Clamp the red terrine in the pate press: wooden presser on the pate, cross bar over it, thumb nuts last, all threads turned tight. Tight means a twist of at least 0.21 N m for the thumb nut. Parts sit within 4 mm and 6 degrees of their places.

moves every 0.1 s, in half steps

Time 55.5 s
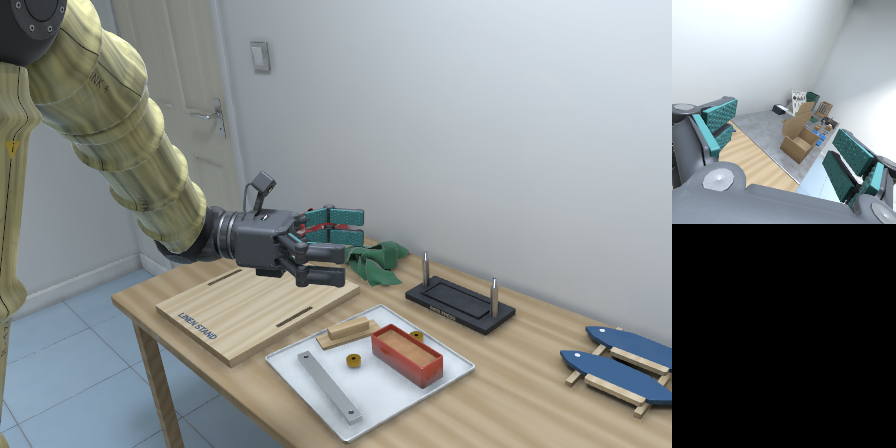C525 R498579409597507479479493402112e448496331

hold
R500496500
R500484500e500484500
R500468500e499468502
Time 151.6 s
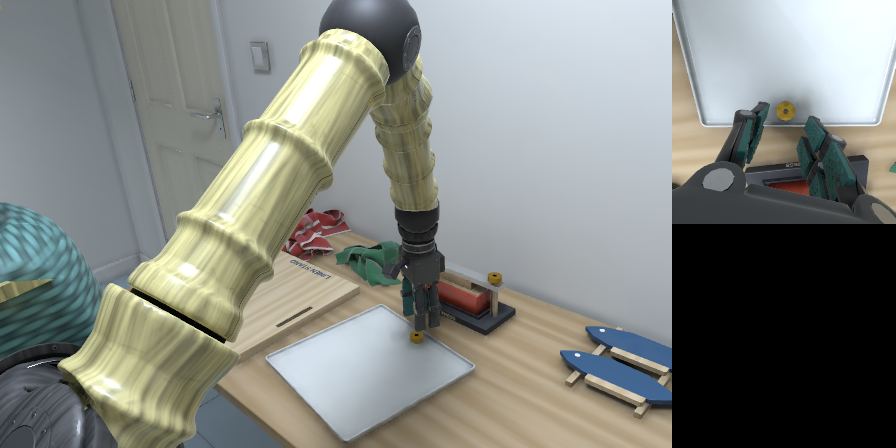C525 R528663498500600500471500596049e508518419

hold
hold
R491522495500502500493
R483544493
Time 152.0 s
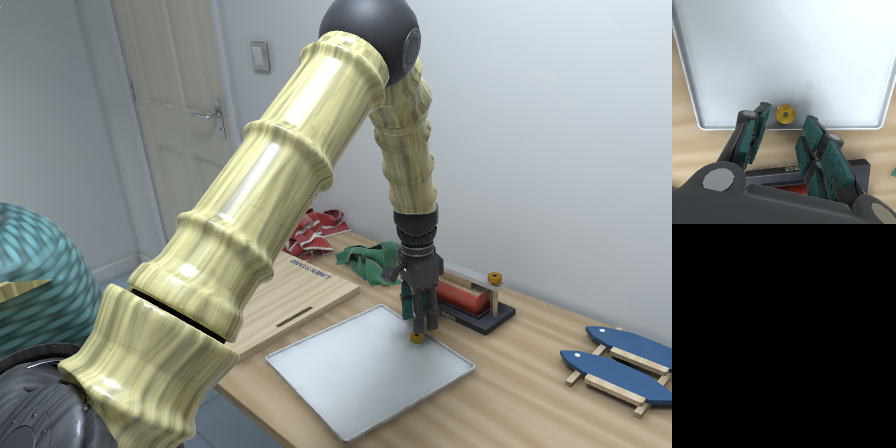C525 R527667497500600500471500596042e508519419

R485548496
R494536498
R498520499
hold
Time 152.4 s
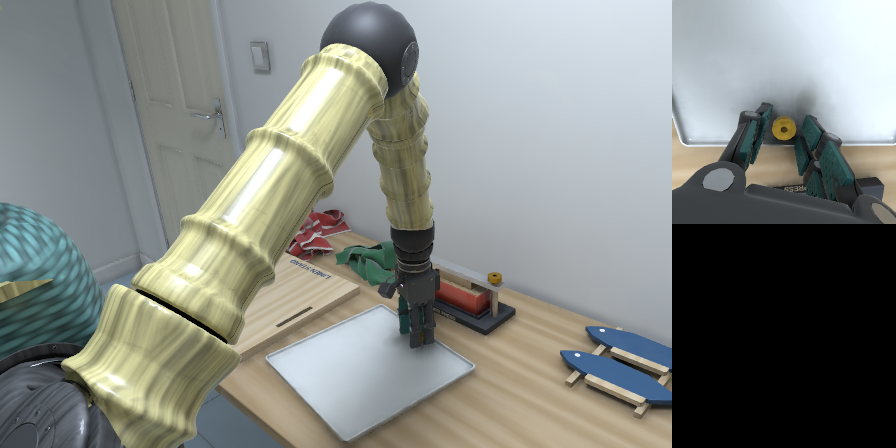C525 R526673497500600500471500596042e507523423

hold
R500498500500500500472
hold
hold
hold
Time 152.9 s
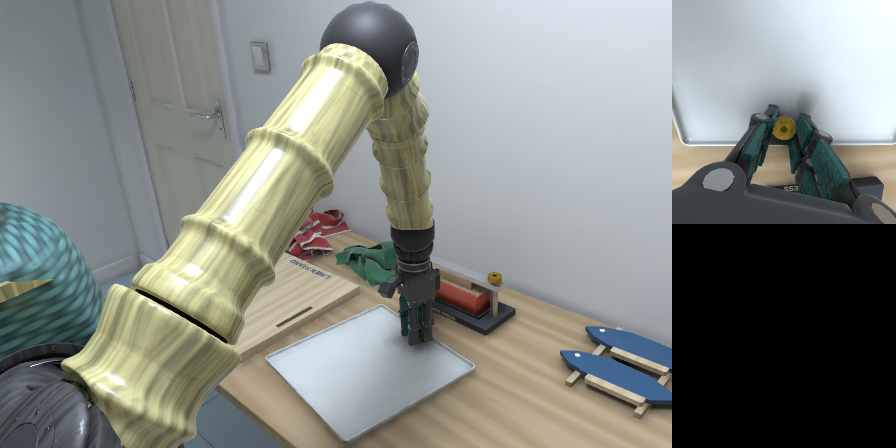C525 R526673497500600500471500596025e507523423

hold
hold
R500474500500496500500
R500446500500492500500
R501418502500484500500e503456461
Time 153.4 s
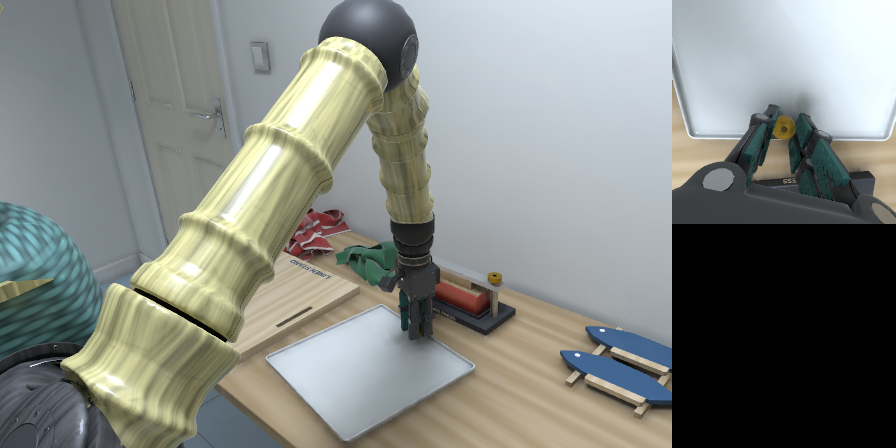C525 R526668497500600500469500595025e507520420

R501406511500474500500e509458455
R509402527500466500500e514468460
R511410547500464500500e513486475
R517430570498464501500
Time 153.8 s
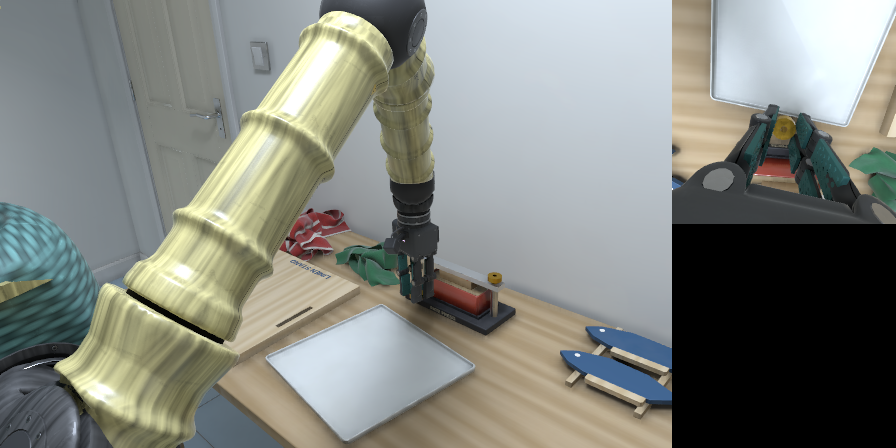C525 R527647502500600500448500585025e509513413

R523454588498464499500
R526478599500466500500
R527494603502466501500
R526504605502464501500
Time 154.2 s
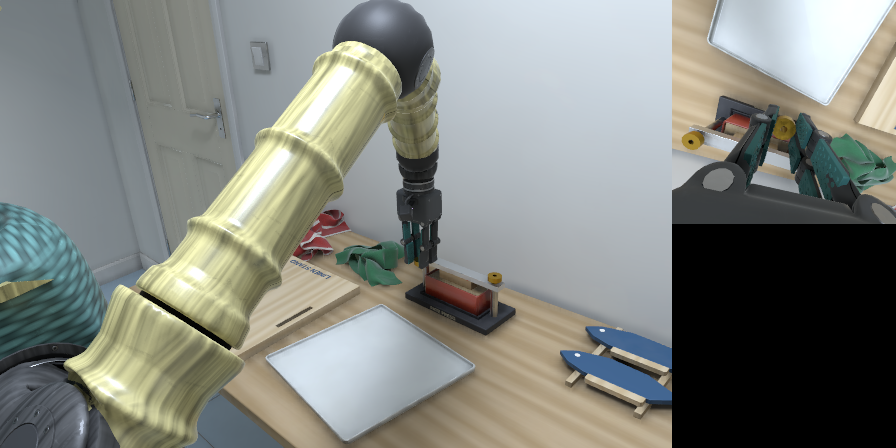C525 R531641520500600499430501571025e512525420

R528508606502464499500
R526510605502464499500e496604563
R524508598502466499500e490608564
R519508580502474499500
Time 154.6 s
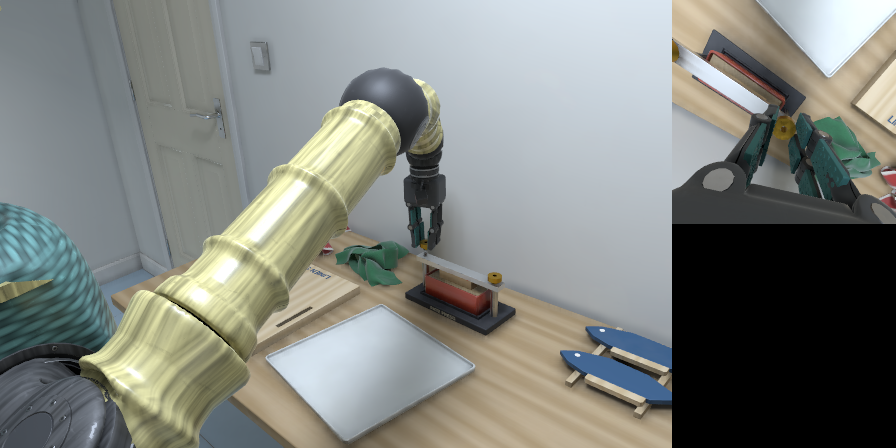C525 R538642544500600499412500547025e511547434

R513506558502482499500
R506502531501490498500
R502500509501496498500
R500500500
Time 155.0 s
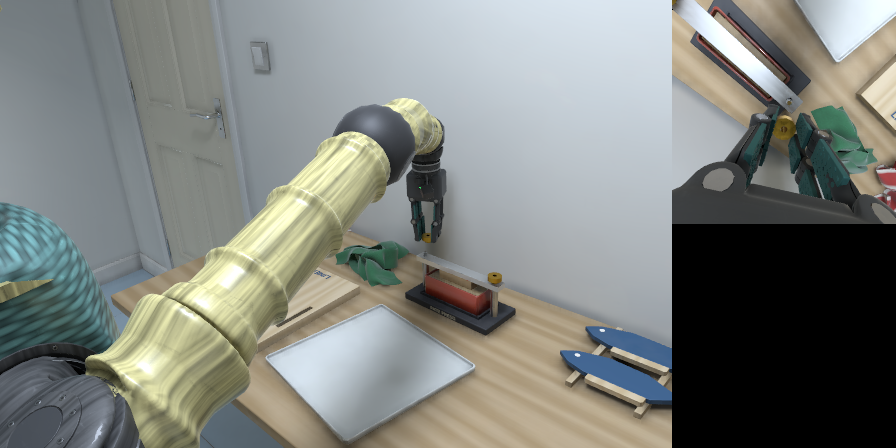C525 R540642552500600500408500539025e508557440

hold
R499500498
R494502486
R488502469
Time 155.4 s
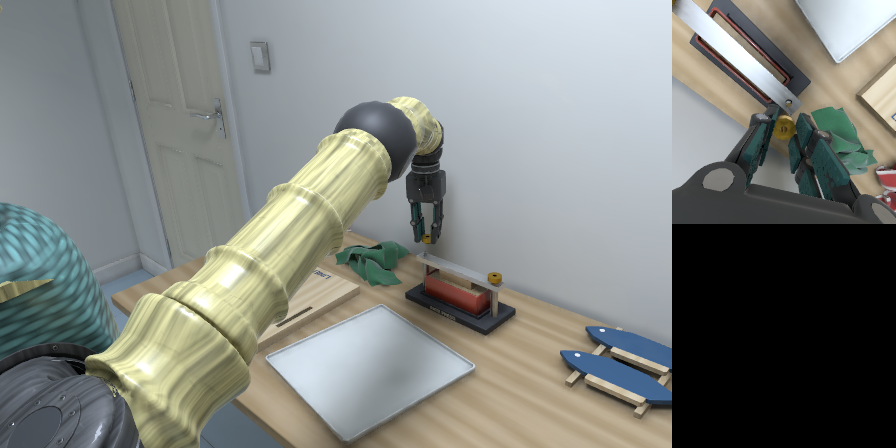C525 R540643552500600500408500539025e508555439

R487504467
R489510474
R495514488
R499514498
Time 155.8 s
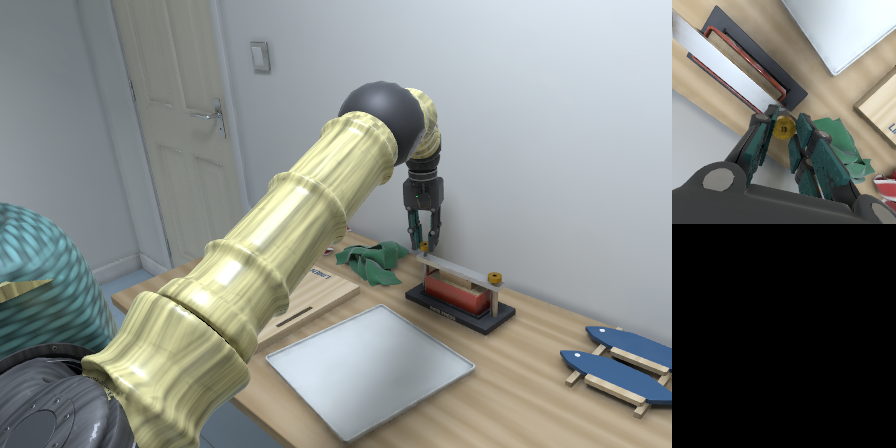C525 R537645546501600500408501539025e511548435

R499512502
R498512499
R498508499
hold
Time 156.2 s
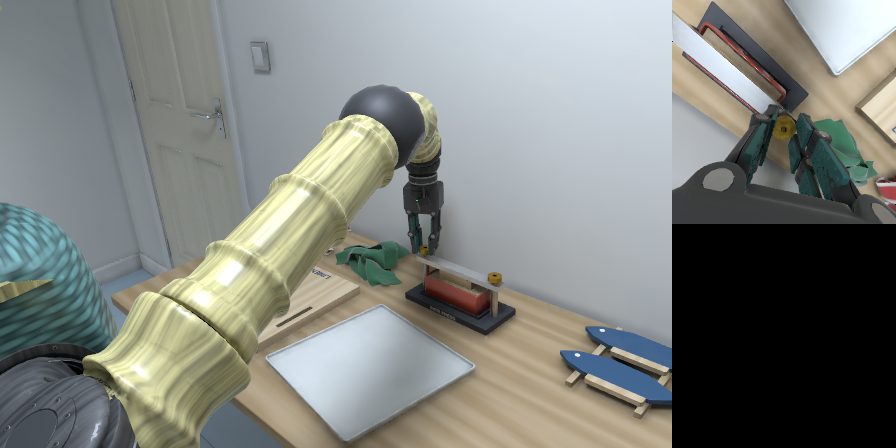C525 R537647546500600500408500539025e511550435

hold
R500502500500544500504
R500502500500588500500e483494508
R500502500500606500500
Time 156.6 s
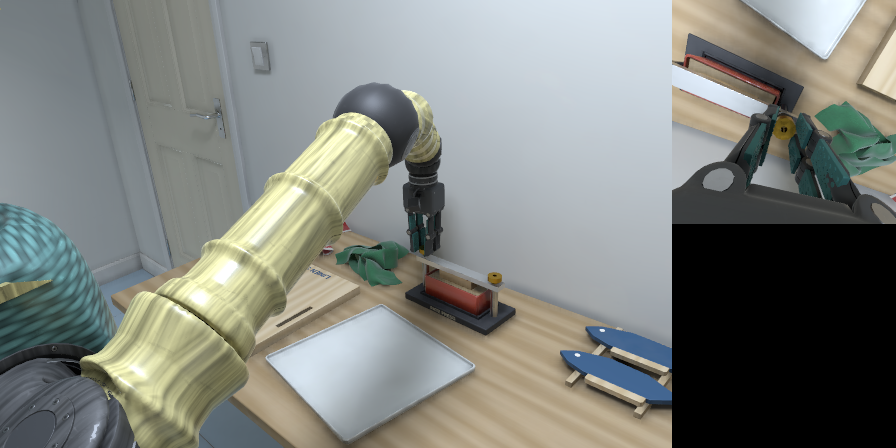C525 R537647546500600500432500573025e509549436

R500502500500606500500
R500502500501606498500
R498502499499606498500
R500502500499606498500e473494515
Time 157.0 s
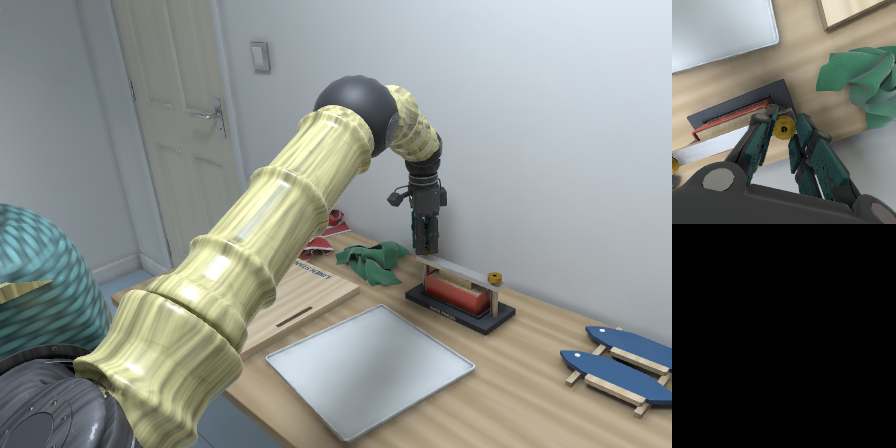C525 R537647546500600500494500600025e502546439

R500502500500606500500
R500502500500606500500
R500502500501606498500
R499502502499606498500
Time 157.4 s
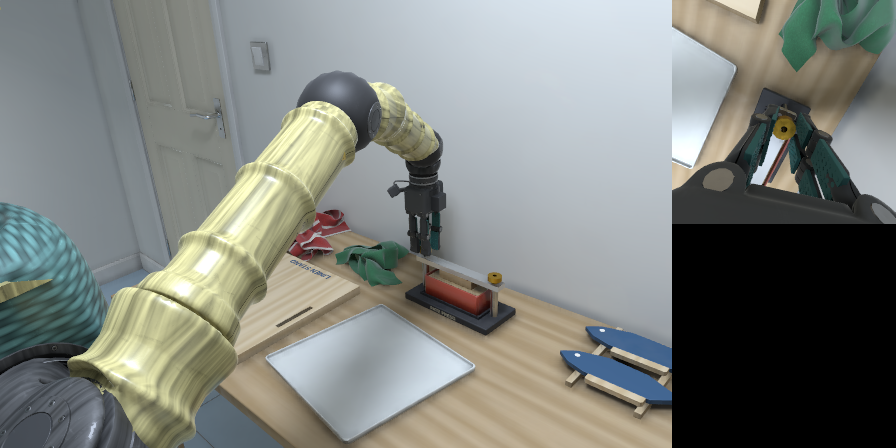C525 R537647546500600500573500568025e497545442

R499502502499606498500
R500502500501606498500e471498513
R500502500501600498500
R500502500501564498500
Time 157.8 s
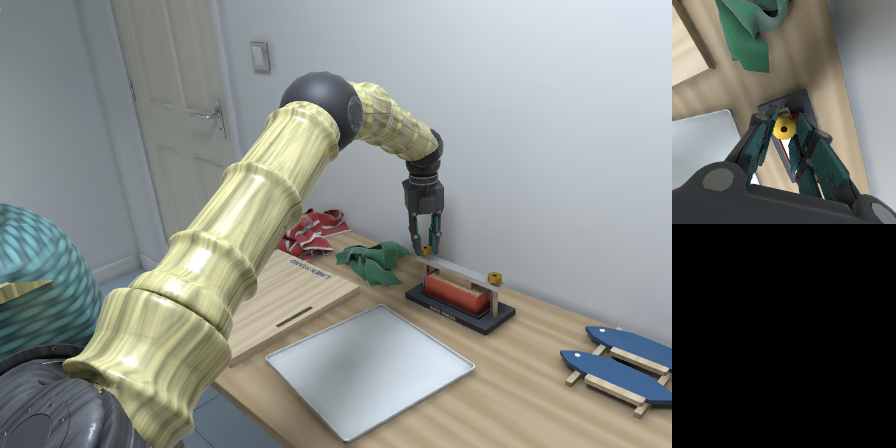C525 R537647546500600500600500501025e490545445

hold
hold
hold
R500502500500456500510
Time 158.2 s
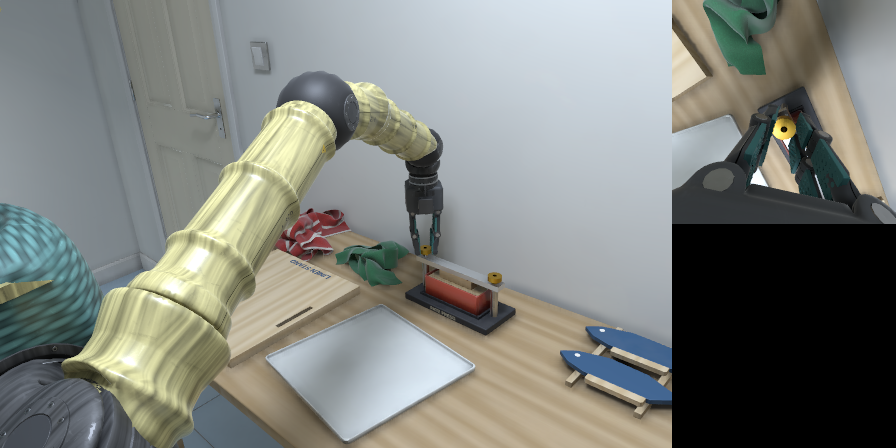C525 R537647546500600500600500500025e489545446

R500502500500414500500
R500502500499396502500
R500500500499394502500
R500498500500394500500e536502483
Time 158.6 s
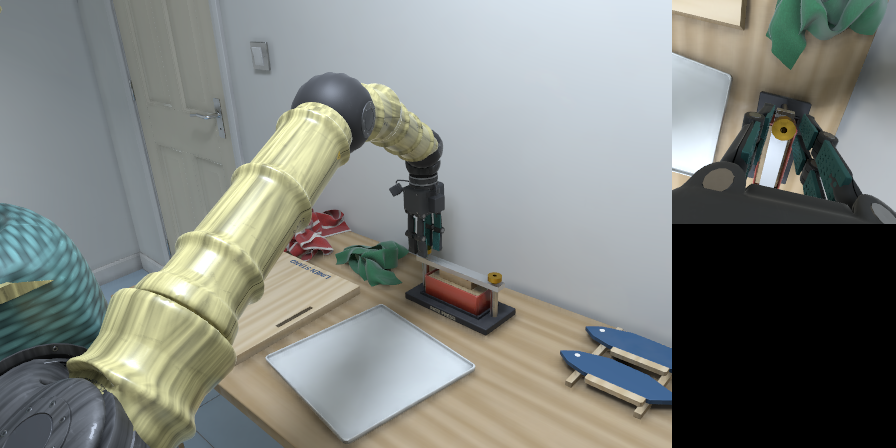C525 R537648546500600500572500569035e494545443

R500498500500396500500
R500500500499396502500
R498500499499396502500
R500500500500396500500
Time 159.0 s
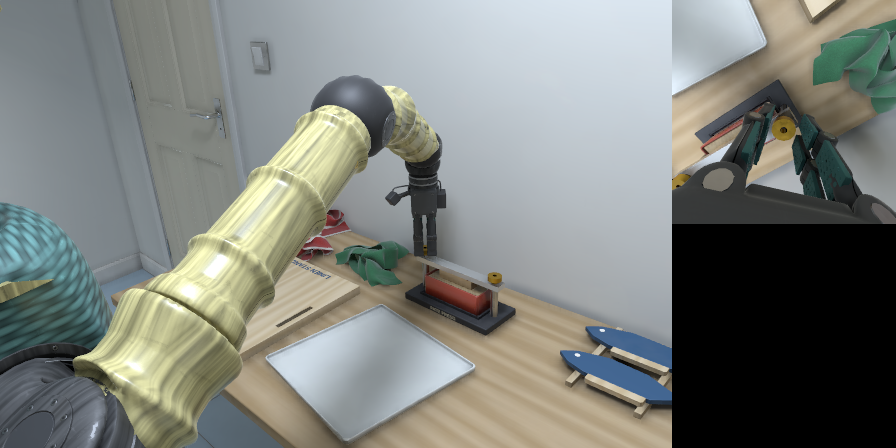C525 R537648546500600500503500600035e501546440

R500500500500396500500e532510484
R500500500499396502500
R500500500499396502500
R500500500500396500500
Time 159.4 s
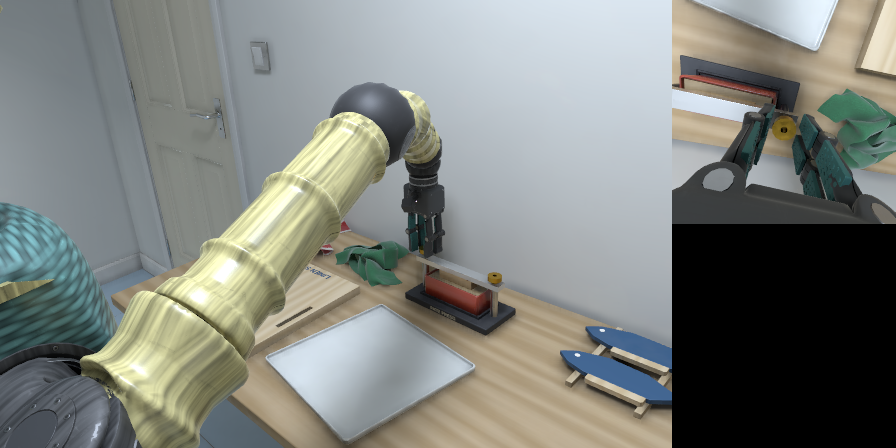C525 R537648546500600500439500579035e507549437

R498500499500394500500
R498500499499394502500e526516489
R500500500499396502500
R500500500500396500500
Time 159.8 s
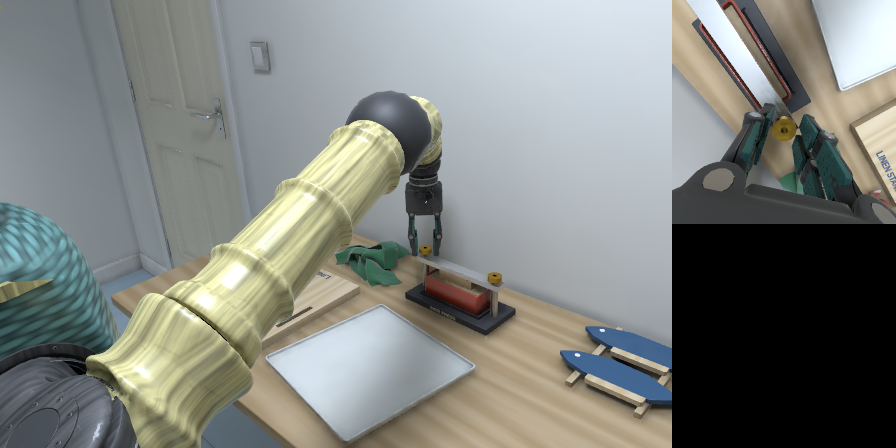C525 R537648546500600500400500504035e512552435

R498500499500396500500e524516488
R500500500499396502500
R502502501499400502500
R500500500500424500500
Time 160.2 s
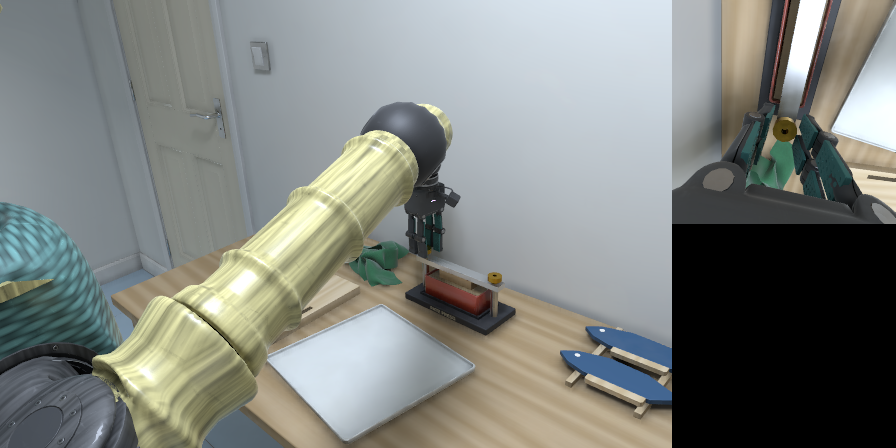C525 R538648546500600500424500435035e517555433

R498498499500450500500
R498500499500464500500
R500502500500466500500e510510495
R500500500500466500500
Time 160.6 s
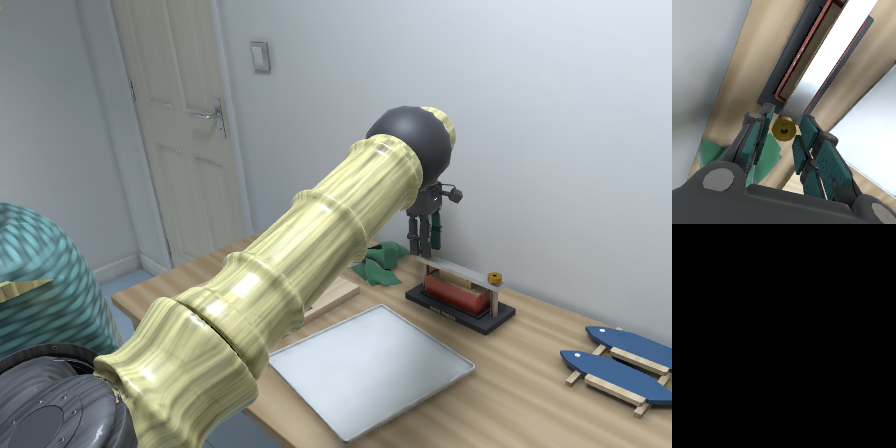C525 R537648546500600500445500416035e519557432

R500498500500466500500
R500498500500466500500
R498500499500466500500
R500500500500466500500
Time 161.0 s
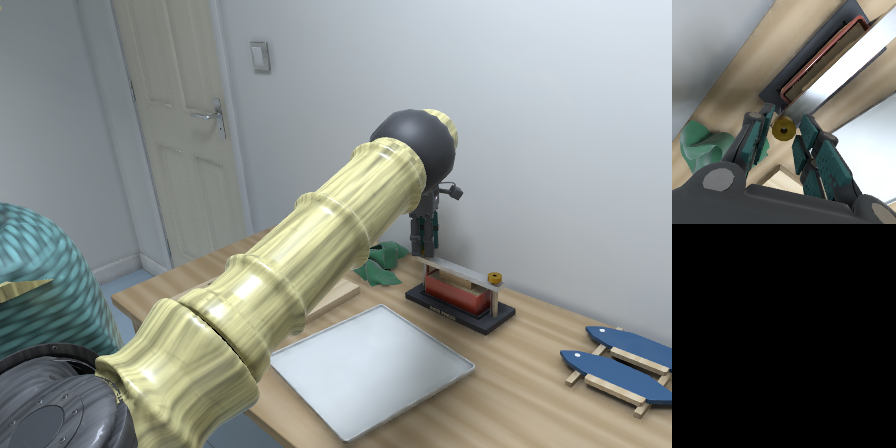C525 R537648546500600500468500405035e520558431

R500500500500466500500
R500500500500466500500
R498500499499468502500
R498500499499480502500
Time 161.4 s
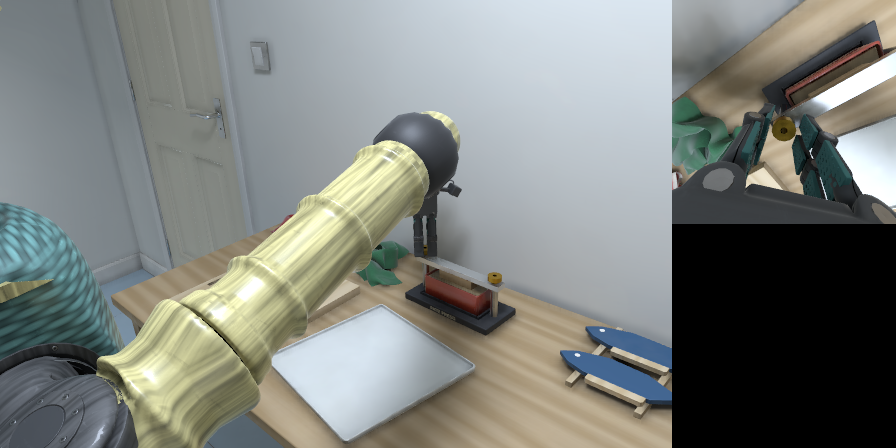C525 R537648546500600500492500400035e521559431

R500500500500500500484
R500500500501544498500e498496501
R498498499501584498500
R498500499500602500500
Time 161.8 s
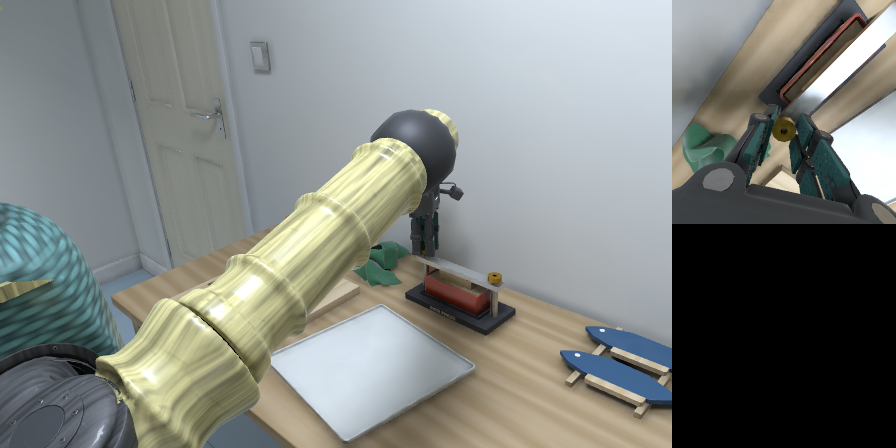C525 R537648546500600500463500407027e520558431

R498498499500600500500
R498498499500576500500
R498498499500550500500e495494503
R498498499501536498500
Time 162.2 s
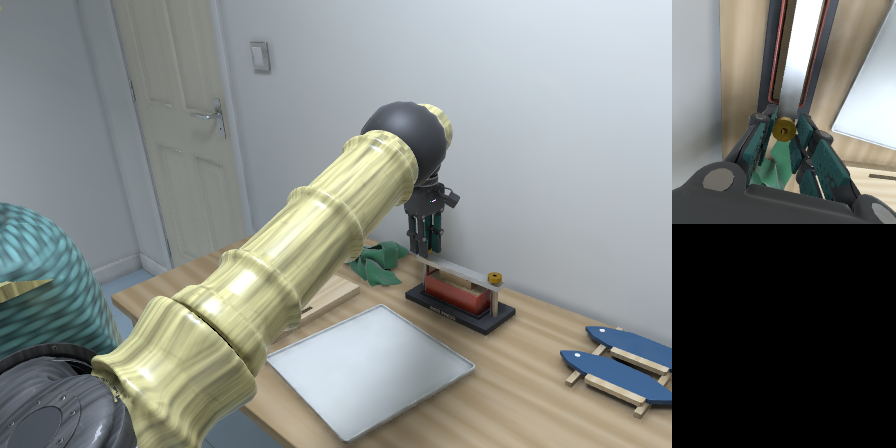C525 R537648546500600500416500445027e517555433

R500498500500534500500
R499498502500534500500
R498498501500534500500
R499498502500534500500
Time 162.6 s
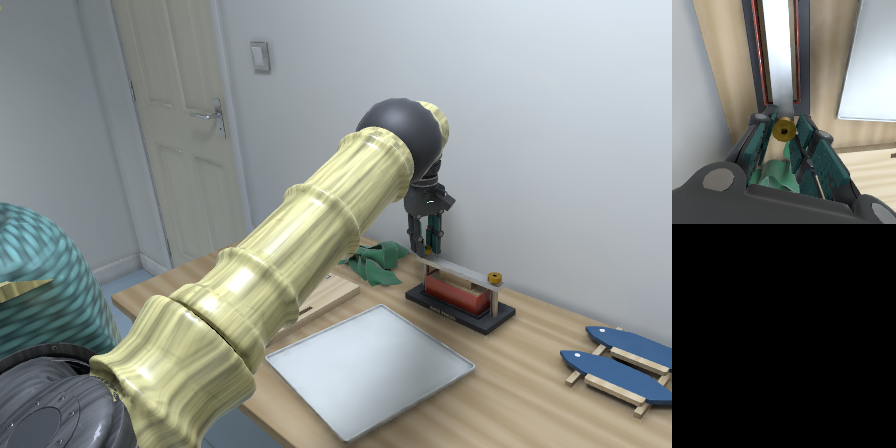C525 R537648546500600500405500468027e516554433

R499498502500534500500
R500498500501534498500
R499498502501534498500
R499498502500536500500
